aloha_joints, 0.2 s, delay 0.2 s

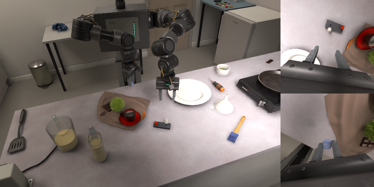R joints 106 -6 -108 107 -67 9 -37, 404 28 88, 0 0 -100, 87 -50 0, 29. L joints 108 14 -121 65 -73 27 -52, 645 217 137, 0 0 -100, -21 -98 0, 56. Torso joints 780. Base. Camera 1420 69 796, -78 1 -62, 6 100 -6
[1.877, 0.250, -2.111, 1.133, -1.273, 0.464, -0.907, 0.51, 1.847, -0.106, -1.882, 1.872, -1.169, 0.164, -0.654, 0.26, 0.780, 0.000, 0.000, 0.000]

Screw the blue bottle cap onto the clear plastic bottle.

[1.879, 0.252, -2.109, 1.140, -1.273, 0.461, -0.903, 0.51, 1.847, -0.105, -1.881, 1.877, -1.169, 0.161, -0.651, 0.23, 0.780, 0.000, 0.000, -0.254]
